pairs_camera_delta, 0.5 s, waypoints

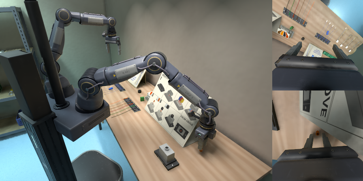R 334 277 805, 4 89 46, 76 -33 57, 31. L -177 -303 1261, 4 89 46, -81 -24 54, 110. Base. Camera 669, -4 -89 -46

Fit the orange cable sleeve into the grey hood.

R: position x=+0 y=+15 z=+9 rotation rx=-0.1 ry=-0.5 rz=-0.2 grip=-31 | L: position x=+0 y=+0 z=+0 rotation rx=+0.1 ry=+0.0 rz=-0.1 | base forward=+0 left=+0 turn_left=+0.0
